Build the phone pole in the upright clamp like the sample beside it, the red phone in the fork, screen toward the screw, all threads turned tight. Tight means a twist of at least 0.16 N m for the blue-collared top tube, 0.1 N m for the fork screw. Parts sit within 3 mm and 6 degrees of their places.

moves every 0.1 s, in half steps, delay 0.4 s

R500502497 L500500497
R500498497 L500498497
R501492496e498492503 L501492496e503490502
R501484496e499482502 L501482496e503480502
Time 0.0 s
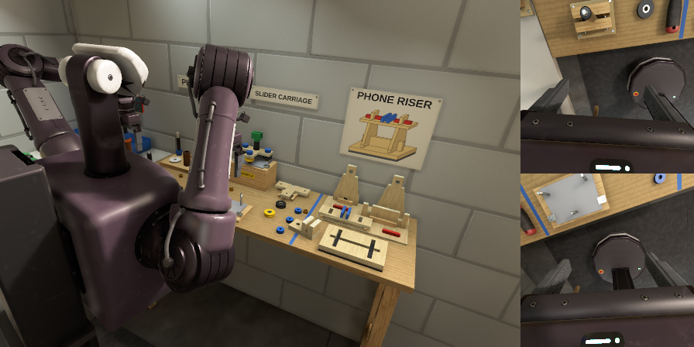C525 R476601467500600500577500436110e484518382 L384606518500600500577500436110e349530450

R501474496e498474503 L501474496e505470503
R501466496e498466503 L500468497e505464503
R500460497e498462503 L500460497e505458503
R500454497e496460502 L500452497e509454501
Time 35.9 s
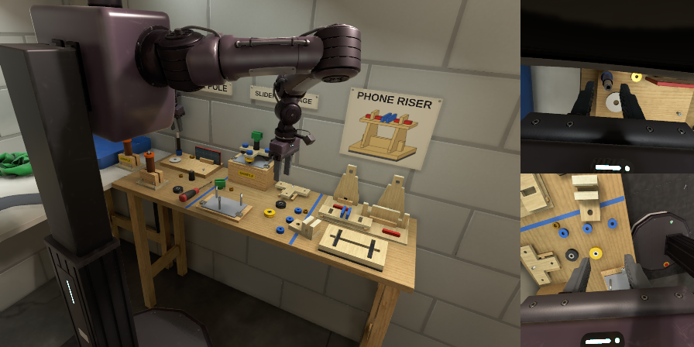C525 R523609474500600500440500420050e536509408 L404622615511597521590499455037e350522551

L498500496
L499500494
hold
L501500496
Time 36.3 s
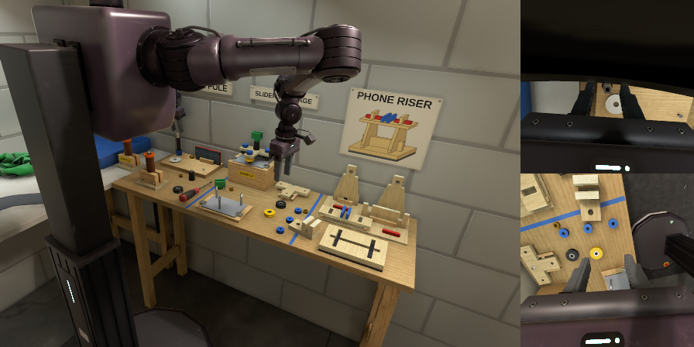C525 R523609474500600500440500420050e536509408 L404622616511597521590499455037e350522551

hold
hold
hold
L498518499
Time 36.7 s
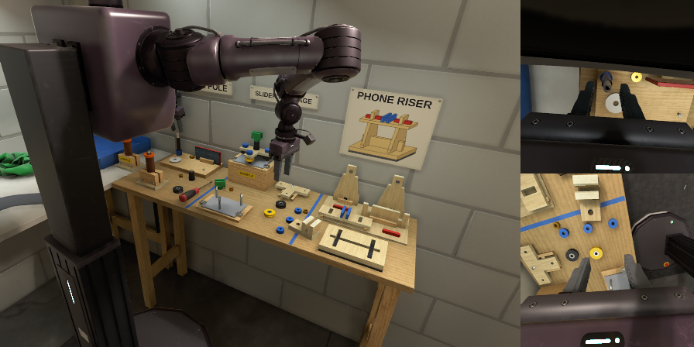C525 R524609474500600500440500420050e536509408 L404622615511597521590499455037e349522551

L498534499
L498542499502500501500
L500538500
L501536498
L500532500500500500463
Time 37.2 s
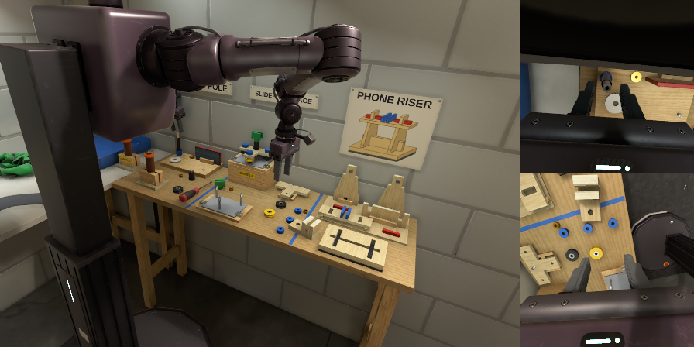C525 R523609474500600500440500420050e536509408 L404623615511597521590499456037e350523551

L498520499
L500510497
hold
hold
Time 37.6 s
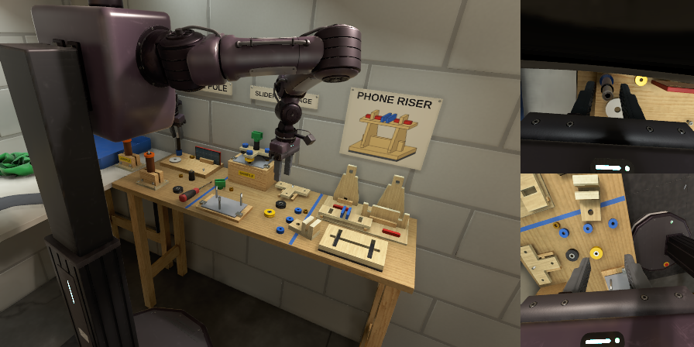C525 R524609474500600500440500420050e536509408 L404632615511597522590500455037e353527551

hold
hold
hold
hold
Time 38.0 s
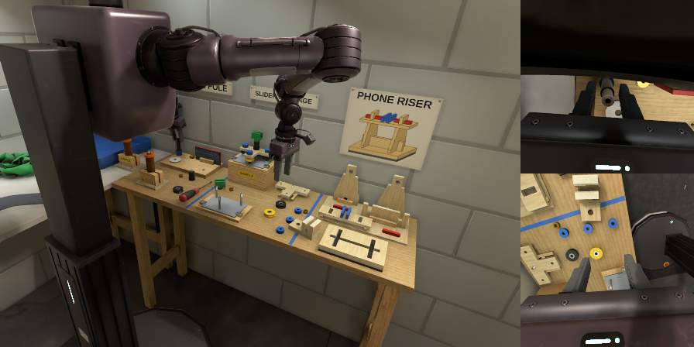C525 R523609474500600500440500420050e536509408 L404635615511597522590500455020e354529551

hold
hold
L498500499
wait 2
L500476497
L500448497e489468502
L501422496e483454500
L499412487
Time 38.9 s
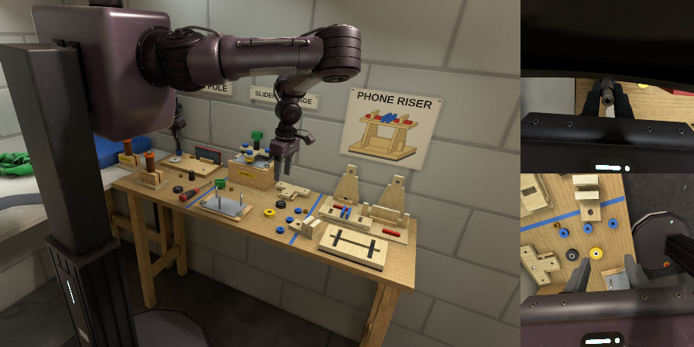C525 R524609474500600500440500420050e536509408 L404634616511597521590500455017e354529551

L503426453
L506446419500498500500
L508458401
L507466395500496500500
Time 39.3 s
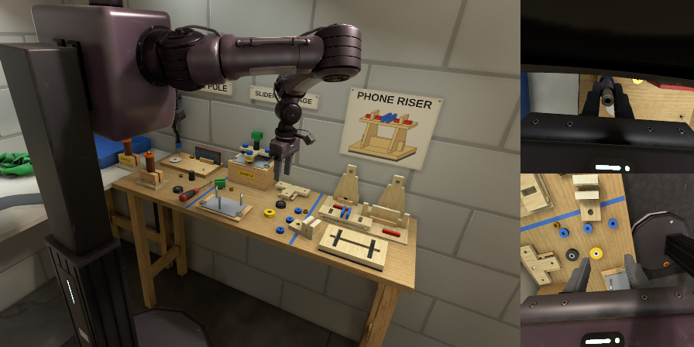C525 R523609474500600500440500420050e536509408 L404621615511597522590500456017e350523551

L509468394
L509468394498498499500
L509470394498496499500e481488489
L509470394e489488495
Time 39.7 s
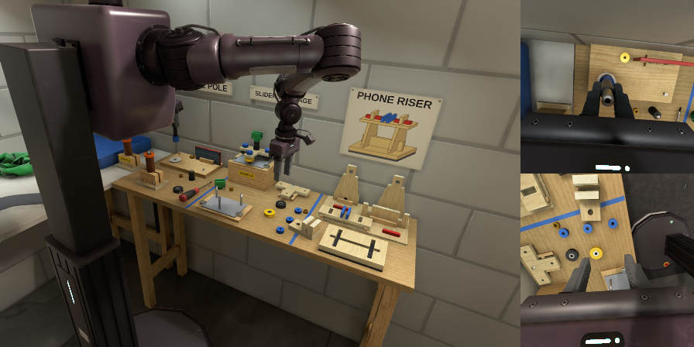C525 R523609474500600500440500420050e536508409 L405609598510597523590500457017e339517548

L509470394499498502500e498490499
L508470401499496502500e505490503
Re499498504 L506478419e510488507
L504486442e507492505
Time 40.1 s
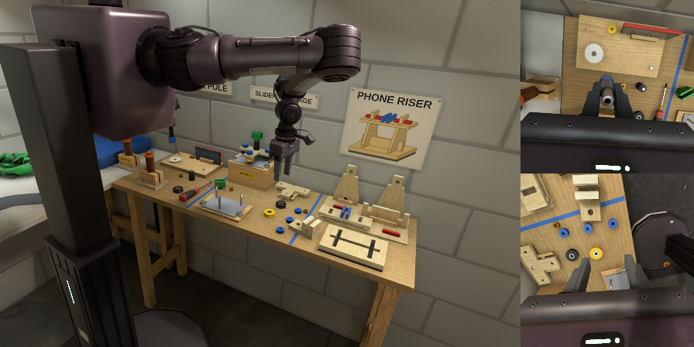C525 R523609474500600500440500420050e536509408 L407601572510597523591500459017e330515543

L501492467
hold
hold
hold
